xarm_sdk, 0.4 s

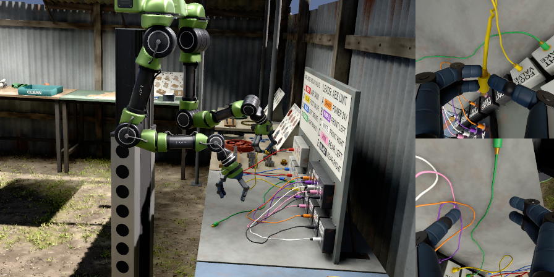R 379 -145 110, 4 16 -99, -98 21 0, 70, tips 0 -44 144, 12 43 145, -12 43 145. L 462 153 222, 12 -12 -99, 72 69 0, 7, tips 0 12 127, 12 -11 130, -12 -13 130. Base. Camera 680 -1820 766, -23 94 -24, 97 25 5
right.set_servo_cartesian([379.2, -145.0, 110.0, -179.8, 9.2, -102.2])
right.set_gripper_position(473)
right.move_thumb(0.0, -44.3, 144.1)
right.move_index(11.5, 42.9, 145.2)
right.move_middle(-11.5, 43.1, 144.9)
left.set_servo_cartesian([462.1, 153.2, 222.4, -179.9, 9.7, 134.0])
left.set_gripper_position(46)
left.move_thumb(0.0, 12.0, 127.0)
left.move_index(11.5, -11.1, 129.7)
left.move_middle(-11.5, -12.8, 130.0)
base.move(0.0, 0.0, 0.0)

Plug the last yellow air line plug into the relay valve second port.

right.set_servo_cartesian([379.1, -145.0, 110.0, -179.8, 9.2, -102.2])
right.set_gripper_position(472)
right.move_thumb(0.0, -43.7, 143.9)
right.move_index(11.5, 42.8, 145.3)
right.move_middle(-11.5, 43.2, 145.0)
left.set_servo_cartesian([486.1, 265.2, 230.8, -180.0, 9.3, 166.1])
left.set_gripper_position(0)
left.move_thumb(0.0, -4.1, 115.8)
left.move_index(11.5, 1.9, 122.0)
left.move_middle(-11.5, 1.9, 122.2)
base.move(-0.2, -0.1, 0.0)
